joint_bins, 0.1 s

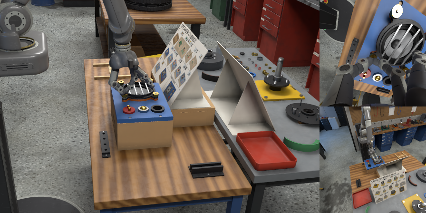R joints -8 28 -13 133 17 21 -48, 452 -25 996, 4 1 -100, 95 30 4, 0, tips 0 -11 174, 30 111 168, 0 7 175, -30 113 166. Torso joints 918. Base. Camera 169 -1447 1694, 26 84 -47, 96 -27 5

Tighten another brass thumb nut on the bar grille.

115 131 115 128 140 131 162 11 128 128 128 128 128 128 128 128 128 128 128 128 128 128 128 128
